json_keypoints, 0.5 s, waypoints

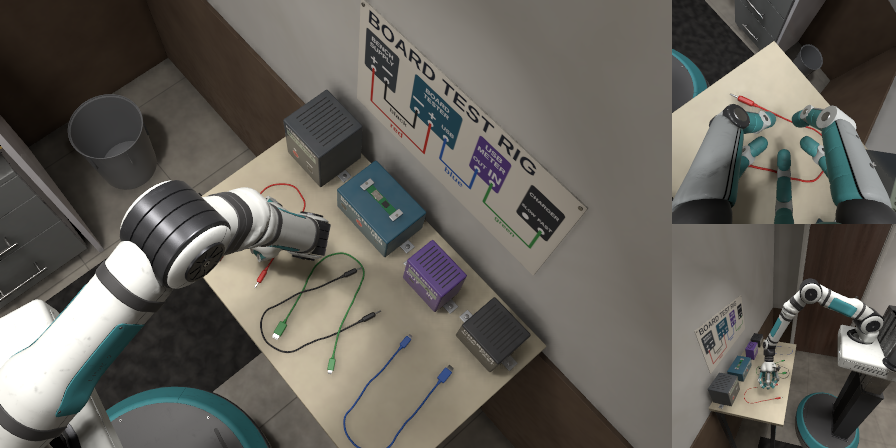R 510 278 87, -22 60 -77, 97 11 -20, 43, tips 0 -30 147, 28 -9 147, 17 24 147, -17 24 147, -28 -9 146. Base. Camera 385 -274 1369, 20 33 -92, 85 -53 -1
{"arm": {"points": [537.4, 206.0, 179.4, 480.0, 274.4, 93.4, 540.9, 281.5, 81.1], "thumb": [0.0, -29.6, 146.6], "index": [27.8, -9.2, 146.5], "middle": [17.2, 23.6, 146.6], "ring": [-17.1, 23.5, 146.6], "little": [-28.0, -9.2, 146.4]}, "base": [0.0, 0.0, 0.000]}

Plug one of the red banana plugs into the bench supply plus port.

{"arm": {"points": [556.3, 239.1, 168.3, 473.6, 262.6, 78.9, 521.3, 301.5, 67.0], "index": [27.5, -9.4, 146.5], "middle": [17.2, 23.7, 146.6], "ring": [-17.0, 23.7, 146.6], "little": [-28.2, -9.1, 146.3]}, "base": [-0.1, 0.0, 0.000]}
